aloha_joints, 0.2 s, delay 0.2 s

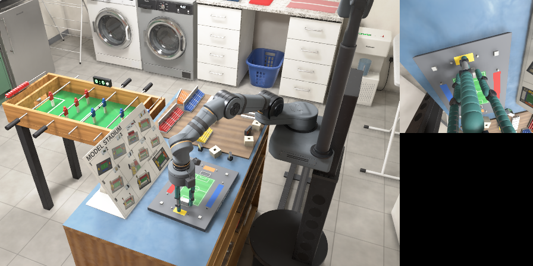R joints -29 -37 60 57 -21 75 -72, 396 523 40, 0 0 -100, 89 45 0, 48. Torso joints 755. Base. Camera -76 1466 1173, 31 -74 -60, -92 -40 1
[-0.501, -0.650, 1.039, 0.993, -0.362, 1.308, -1.258, 0.37, 0.755, 0.000, 0.000, 0.000]

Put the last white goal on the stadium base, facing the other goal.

[-0.499, -0.652, 1.040, 0.994, -0.360, 1.304, -1.256, 0.45, 0.755, 0.000, 0.000, 0.000]
